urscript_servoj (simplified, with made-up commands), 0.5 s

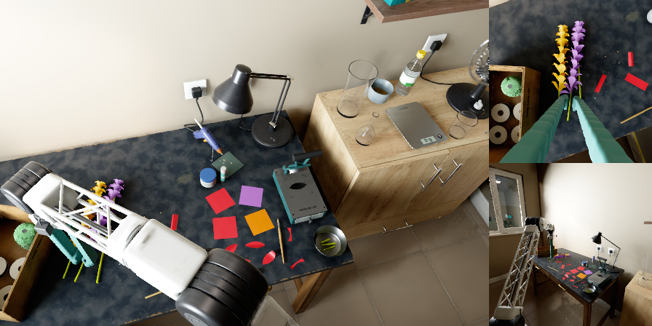R joints -43 40 64 0 75 70, 789 690 58, 0 0 -100, -45 -89 0, 15. Torso joints 172. Camera 223 396 1255, 54 -20 -82, -28 -96 5
servoj([-0.7576, 0.7049, 1.1185, 0.0009, 1.3164, 1.2254])
rq_move(235)
set_torso([0.172])

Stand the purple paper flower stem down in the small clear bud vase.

servoj([-0.7579, 0.7088, 1.1481, 0.0012, 1.2814, 1.2255])
